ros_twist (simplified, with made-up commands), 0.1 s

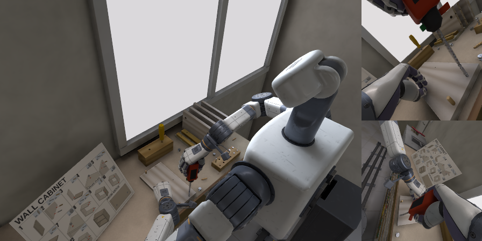R 361 31 198, 2 1 -100, 46 89 2, 36, tips 16 23 124, 20 74 125, 4 74 125, -12 69 121, -28 71 109. L 442 113 34, 37 -22 -90, -78 45 -43, 2, tips 15 -39 124, 24 -56 125, 6 -56 125, -10 -41 66, -21 -39 59. Base. Camera -71 545 1031, 54 -55 -64, -69 -73 4

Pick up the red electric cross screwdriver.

right_twist: {linear: {x: -0.003, y: 0.000, z: 0.001}, angular: {x: 0.00, y: 0.03, z: 0.34}}
right_gripper: {position: 0.021}
right_thumb: {thumb_x: 0.000, thumb_y: 0.000, thumb_z: 0.000}
right_index: {index_x: 0.000, index_y: 0.000, index_z: 0.000}
right_middle: {middle_x: 0.000, middle_y: 0.000, middle_z: 0.000}
right_ring: {ring_x: 0.000, ring_y: 0.000, ring_z: 0.000}
right_little: {little_x: 0.000, little_y: 0.000, little_z: 0.000}
left_twist: {linear: {x: 0.000, y: 0.000, z: 0.000}, angular: {x: 0.00, y: 0.00, z: 0.00}}
left_gripper: {position: 0.021}
left_thumb: {thumb_x: 0.000, thumb_y: 0.000, thumb_z: 0.000}
left_index: {index_x: 0.000, index_y: 0.000, index_z: 0.000}
left_middle: {middle_x: 0.000, middle_y: 0.000, middle_z: 0.000}
left_ring: {ring_x: 0.000, ring_y: 0.000, ring_z: 0.000}
left_little: {little_x: 0.000, little_y: 0.000, little_z: 0.000}
cmd_vel: {linear: {x: 0.000, y: 0.000}, angular: {z: 0.00}}
